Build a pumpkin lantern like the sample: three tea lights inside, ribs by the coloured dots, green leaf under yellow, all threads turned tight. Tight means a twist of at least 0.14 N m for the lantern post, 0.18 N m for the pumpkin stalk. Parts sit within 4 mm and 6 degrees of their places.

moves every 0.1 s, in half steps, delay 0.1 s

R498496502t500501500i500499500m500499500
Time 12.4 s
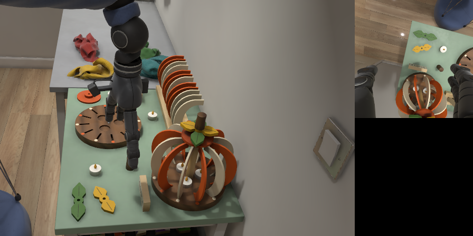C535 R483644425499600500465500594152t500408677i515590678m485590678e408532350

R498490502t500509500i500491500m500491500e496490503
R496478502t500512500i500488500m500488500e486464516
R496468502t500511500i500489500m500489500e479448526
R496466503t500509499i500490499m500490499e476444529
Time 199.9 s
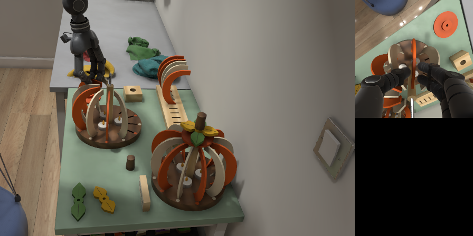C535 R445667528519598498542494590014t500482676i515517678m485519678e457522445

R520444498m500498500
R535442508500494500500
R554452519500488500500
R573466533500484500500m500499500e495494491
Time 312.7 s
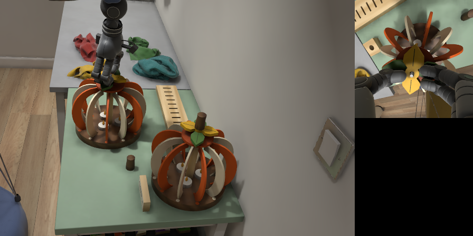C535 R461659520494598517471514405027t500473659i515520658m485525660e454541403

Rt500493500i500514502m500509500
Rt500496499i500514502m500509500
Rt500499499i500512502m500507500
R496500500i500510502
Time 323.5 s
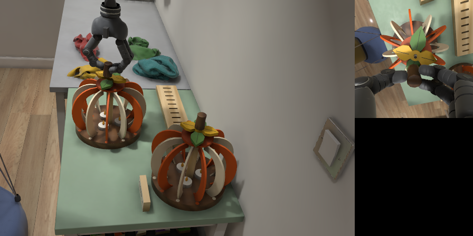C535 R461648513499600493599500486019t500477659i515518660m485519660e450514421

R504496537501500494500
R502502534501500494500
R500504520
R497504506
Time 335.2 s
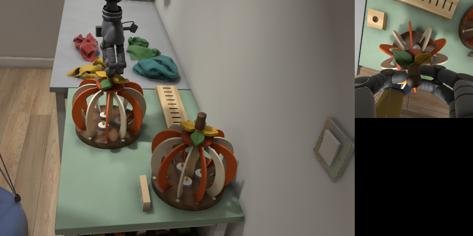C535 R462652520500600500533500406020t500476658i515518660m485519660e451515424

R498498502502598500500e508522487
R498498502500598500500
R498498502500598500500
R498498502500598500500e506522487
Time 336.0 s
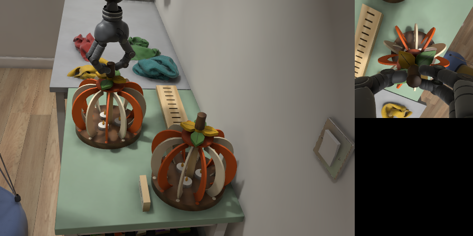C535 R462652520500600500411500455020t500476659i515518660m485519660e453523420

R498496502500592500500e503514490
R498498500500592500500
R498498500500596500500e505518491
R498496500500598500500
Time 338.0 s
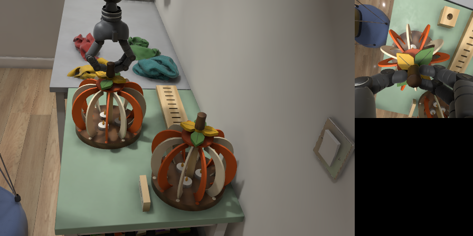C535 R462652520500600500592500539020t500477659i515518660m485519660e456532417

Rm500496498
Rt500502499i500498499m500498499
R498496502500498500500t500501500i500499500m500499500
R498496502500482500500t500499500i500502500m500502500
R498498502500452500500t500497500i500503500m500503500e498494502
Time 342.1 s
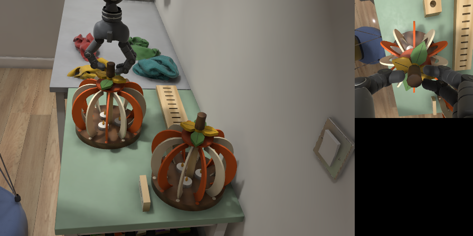C535 R462652520500600501600500501033t500471658i515527660m485527660e445501431

Rt500501500i500499499m500499499
Rt500505500i500495499m500495499
Ri500495500m500495500
Rt500504500i500495500m500495500
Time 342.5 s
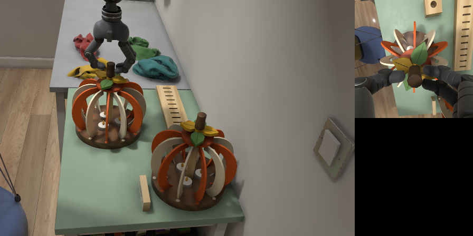C535 R462652520500600500600500501031t500473658i515526660m485526660e445501431

Rt500503500i500495500m500495500
Rt500498500i500495500m500495500
Ri500495500m500495500
Rt500499500i500500499m500500499
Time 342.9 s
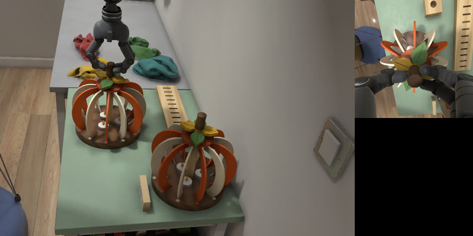C535 R462652520500600500600500501021t500476659i515520660m485520660e445501431

Rt500503499i500499499m500499499
Rt500505498i500498498m500498498
Rt500505498i500497499m500497499
hold
Rt500505498i500495498m500495498
R498498502500502500500
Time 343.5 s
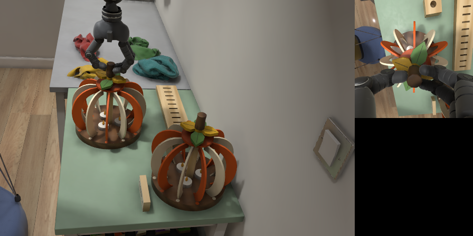C535 R462652520500600500600500501020t500477658i515519660m485520660e445501431

R498498502500506500500
R498498502500530500500
R498498502500562500500
R498498502500582500500e524552471
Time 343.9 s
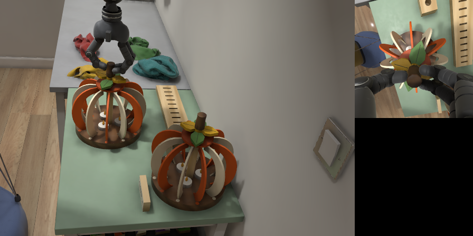C535 R462652520500600500600500491020t500477658i515519660m485519660e445502431

R498498502500594500500e526562465
R498498502500596500500
R498498502500596500500
R498498502500598500500e512524487
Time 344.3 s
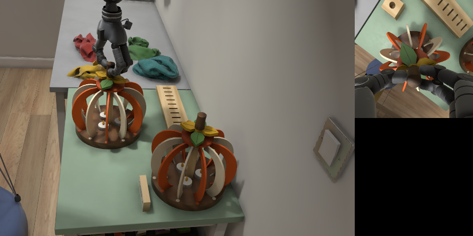C535 R462652520501600500568499427020t500477658i515519660m485519660e449511426

R498496502502598500500
R498498502502598500500
R498498502500596502500e508520487
R498498500500596502500
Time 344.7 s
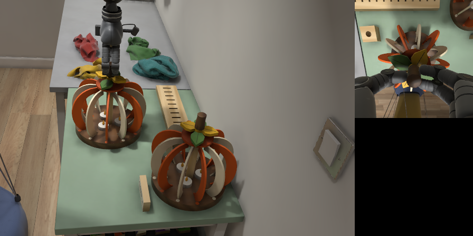C535 R462652520501600500511500401020t500477658i515519660m485519660e451516423

R496498502500596500500
R496496502500596498500e508522487
R498498500500596500500
R498498502502598500500e505520489
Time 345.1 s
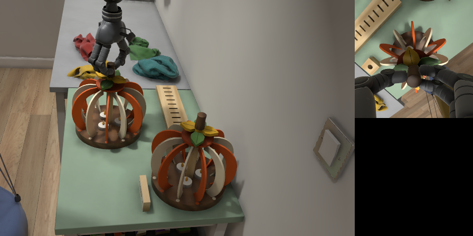C535 R462652520500600499436500423020t500477658i515519660m485519660e452520422

R496496502502596500500
R496498502500594500500e505512495
R498498502500592500500e500502500
R498496502500594500500
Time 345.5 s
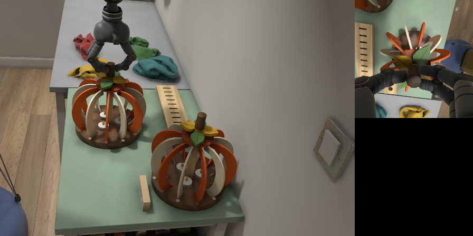C535 R462652520500600500401500483020t500476658i515519660m485519660e454523420

R496496502500596500500e505518491
R498498502500598500500
R498498502500596498500e505518491
R496496502500596498500
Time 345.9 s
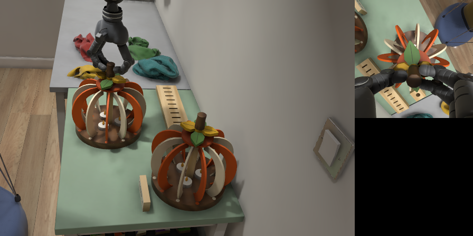C535 R462652520499600500410500543020t500476658i515519660m485519660e454525420

R496496502500596500500e505520491
R498498502500598500500
R498498502500598500500e505518493
R496498502500596500500
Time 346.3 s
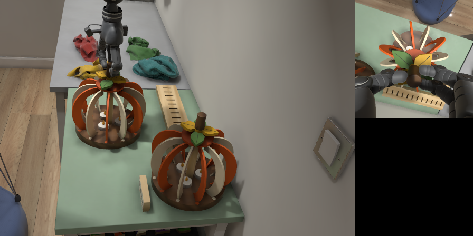C535 R462652520500600500469500595020t500476658i515519660m485519660e455529418

R496498502500596500500
R498496502500596500500e505518493
R498496502500596500500
R498498502500596500500e504518497
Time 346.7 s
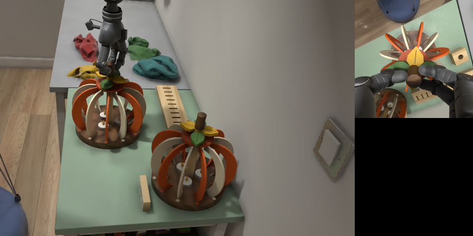C535 R462652520500600500538500592020t500477658i515519660m485519660e456533417

R498498502500598500500
R498498502500584500500e498496498
R498498502500568500500e489462509
R498496504500544500500e489460511
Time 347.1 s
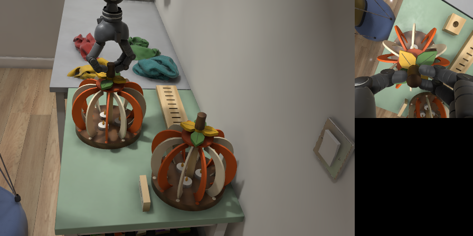C535 R462652520500600500587500549020t500477658i515519660m485519660e457534417

hold
R498496502500504500500
hold
Rt500504499
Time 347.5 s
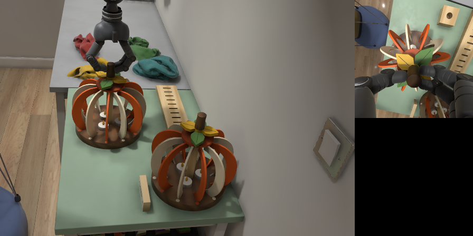C535 R462652520500600500593500537020t500477658i515519660m485519660e455529418

R496496502500498500500t500502499i500498499m500498499
R498498502500496500500t500499500i500501500m500501500
R498498502500478500500t500498500i500502500m500502500
R498498502500450500500t500497500i500503500m500503500e498494504
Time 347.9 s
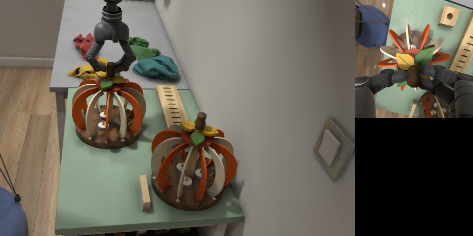C535 R462652520500600500592500540021t500476658i515519660m485519660e455529418

R498498502498424500500t500496500i500504500m500504500
R498496502498410500500t500495500i500507500m500506500e495484505
R498498502500404500500t500498500
R498498502500402500500i500504500e494484499
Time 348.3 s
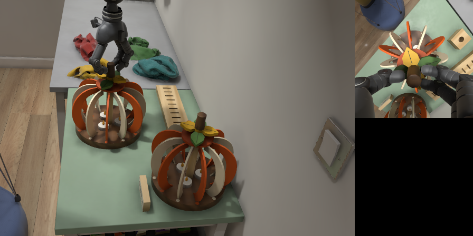C535 R462652520500600500563500578029t500472658i515523660m485523660e454526420

R498498500500402498500m500502500
R498496502498402498500e495482505
R498496502498402500500
R498498502498402500500e495482507
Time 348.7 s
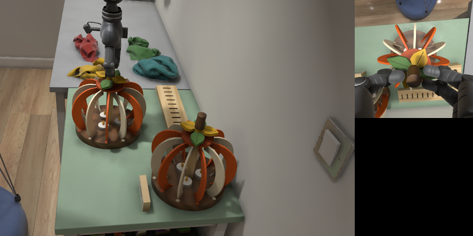C535 R462652520500600500487500599033t500471658i515527660m485527660e453522421

R498498502500402500500
R496496503500402500500e493482505
R496498502500402500500
R498498502500402500500e493482507
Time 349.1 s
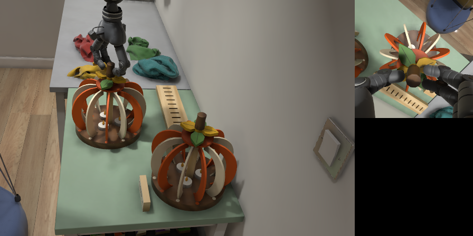C535 R462652520500600500424500565033t500471658i515527660m485527660e452518423

R498498502500402500500
R498496502498402498500
R496498502500400498500e491482509
R498498502500402500500
